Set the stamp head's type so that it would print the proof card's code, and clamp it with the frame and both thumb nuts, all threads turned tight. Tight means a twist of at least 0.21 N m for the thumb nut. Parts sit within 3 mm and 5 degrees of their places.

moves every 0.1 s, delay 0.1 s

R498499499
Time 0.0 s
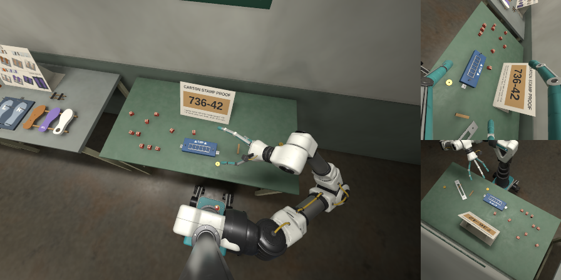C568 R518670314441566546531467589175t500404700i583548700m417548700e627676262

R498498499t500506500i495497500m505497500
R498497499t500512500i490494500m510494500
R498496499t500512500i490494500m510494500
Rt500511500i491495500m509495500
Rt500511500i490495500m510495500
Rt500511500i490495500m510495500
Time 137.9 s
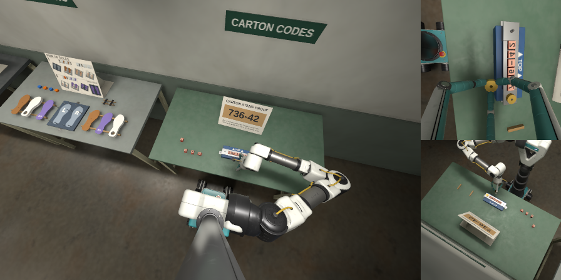C568 R548758313500597524565482574022t500483698i515509699m485509699e632679269

R472487518501451490500
R473487520501452490500
R473487522499452490500
R474487524497452490500
R474487526493452491500
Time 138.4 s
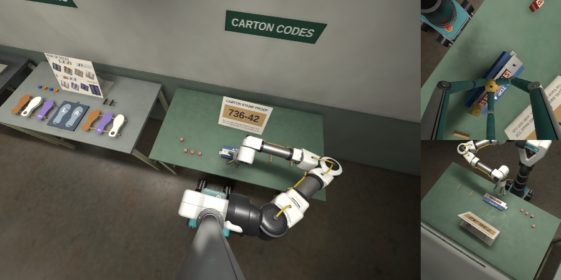C568 R537753321497597523501477597022t500483698i515509699m485509699e626676284

R474488529490452491500
R473488533488452492500
R473491535488455493500
R475496535489459495500
R481503527492467497500
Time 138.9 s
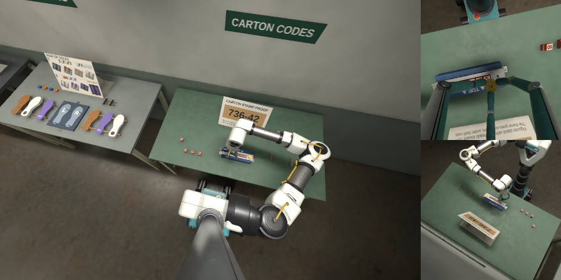C568 R527749333498600507439493579022t500483698i516509699m485509699e614669301

R488510517495478498500
R495511507498487499500
Rm516489493
R499503499
hold
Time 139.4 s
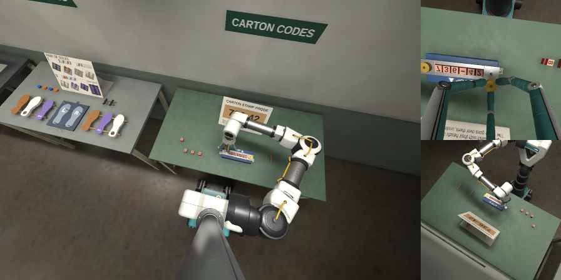C568 R524752338500600500420500560022t500483698i515509699m485508699e607670307

hold
hold
R498509496499500500500
R497519493498500501500
R497526493
R498525495
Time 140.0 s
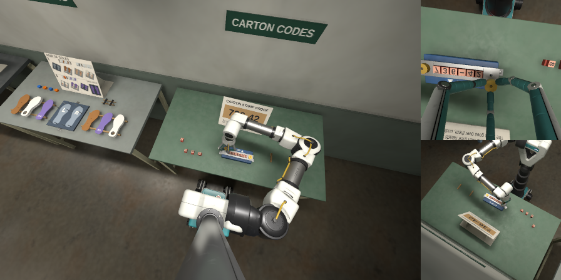C568 R524755337499600500420500560022t500483698i515509699m485508699e607671307

R498520498499500500500
R498514499
R499510499
R499508499
Rt500511497i485490494m517491494
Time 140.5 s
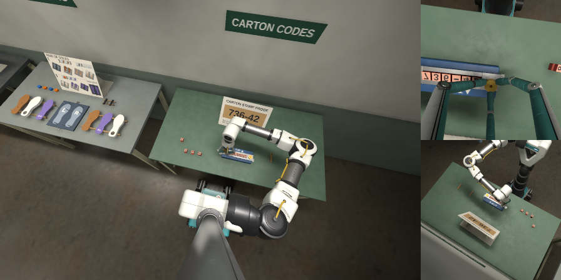C568 R523763336499600498420500560022t500483698i515509699m485508699e606676306

hold
hold
hold
R499501499500508500500
R499503499500519499500
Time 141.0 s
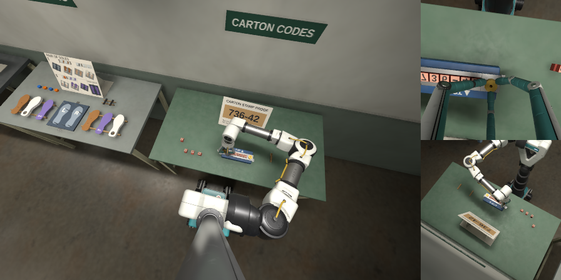C568 R523765336499600498420500560022t500483698i516508699m485508699e606676306

R499503499501539499500
R498501499501557498500i483492494m515489494
R498501499501570499500
R498501499501576499500
R498501499501579499500
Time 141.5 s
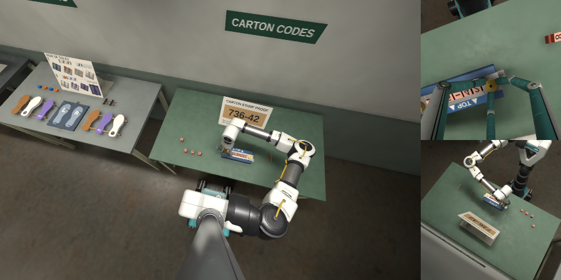C568 R523765336500600499463501593022t500482699i516507698m485508699e605679306

R498501499501579499500
R498501499501580499500
R498501499501579500500
R498500499500579500500
R498500500500579500500
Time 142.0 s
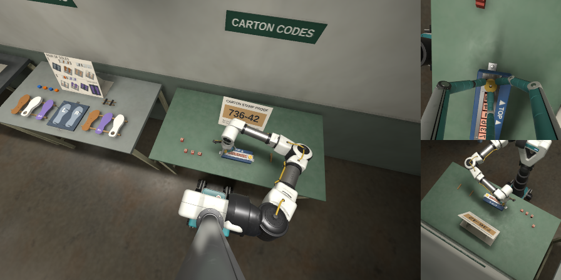C568 R523766336500600500566500575022t500483699i515508698m485508699e605686304

R498501500500580500500
R498501499501580500500
R498500499501580500500
R499500499501579500500
R498500500500579500500
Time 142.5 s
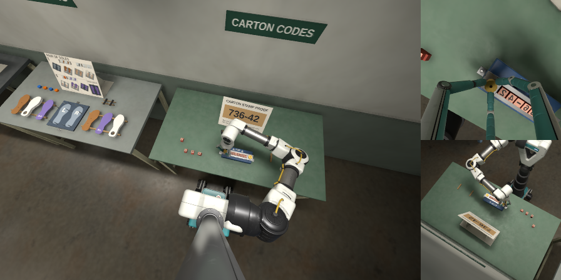C568 R523766336500600500597500475022t500483698i515508698m485508699e604693300

R498500500500579500500
R498501500500579500500
R498501499501579500500
R499500499501579500500
R499500499500579500500m515488494e495519489
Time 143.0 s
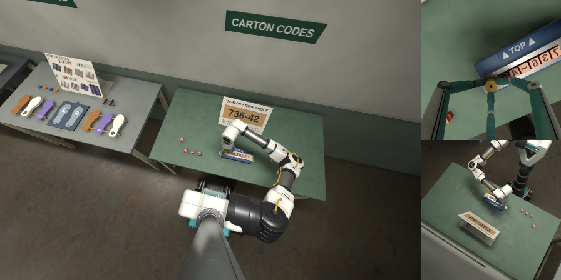C568 R523766336500600500521500402022t500483698i516508699m485508699e602702297

R499500500500579500500e497511494
R499500500500579500500e499504498
R498500500500579500500e500502498
R499500500500579500500e501499499
R499500500500579500500e500503497
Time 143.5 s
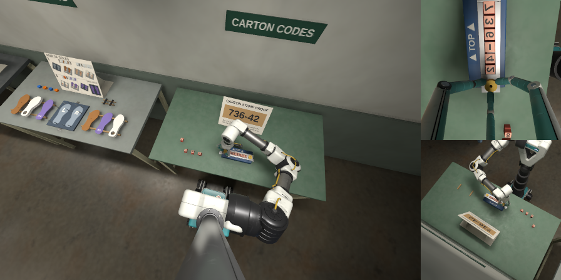C568 R523765336500600500422500437022t500483699i516508698m485508699e600706294

R499500499500575500500
R498500499500555500500
R499500499500531500500i483493495
hold
hold
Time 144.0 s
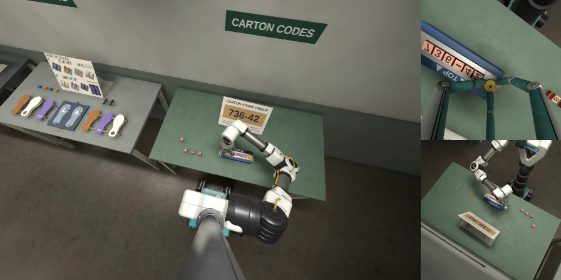C568 R523766336500600500402500522022t500482699i515508698m485507699e599709293

hold
hold
R499498500500492500500t500506498i492496497m508495497
R499496500500481500500t500499500i499500500m500500501
R499495500500462500500i501500500m499501500
